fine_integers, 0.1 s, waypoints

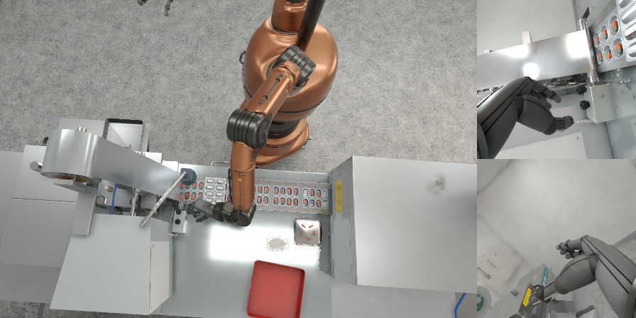R 482 63 474, 47 88 -2, 88 -47 1, 81, tips 13 -10 103, 18 89 104, 3 90 105, -11 90 102. L 340 660 133, 53 46 -71, -77 62 -18, 18, tips 13 -18 104, 12 -61 105, 5 -37 63, -9 -34 55. Camera 194 743 1275, 0 -26 -97, -100 -6 2
48186,6335,47359,-15781,-9556,-15473,8060,1253,-1033,10330,1775,8897,10428,330,8962,10529,-1055,8988,10218,34042,65984,13270,-11029,21038,2203,1813,1265,-1801,10425,1241,-6093,10494,532,-3655,6274,-871,-3362,5511

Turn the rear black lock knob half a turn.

48201,6309,47340,-15779,-9558,-15470,8060,1251,-1032,10330,1776,8897,10428,329,8961,10529,-1056,8988,10219,34133,65949,13259,-10991,21045,2285,1797,1276,-1781,10426,1316,-6069,10494,528,-3657,6285,-871,-3362,5501
